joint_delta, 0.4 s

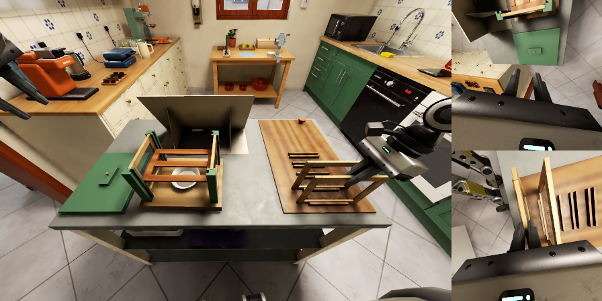R joints 66 96 -74 114 108 -75 -70, 324 -375 159, 2 34 -94, 100 -8 -1, 8. L joints 115 71 -83 116 -88 104 -72, 407 331 368, 36 11 -93, -85 45 -27, 28. Torso joints 472. Base. Head -5 46. Camera 121 -8 507, 70 -7 -71, -9 -100 0

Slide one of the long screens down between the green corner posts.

R506502510503505487505492 L500501500500500500500500 E501500
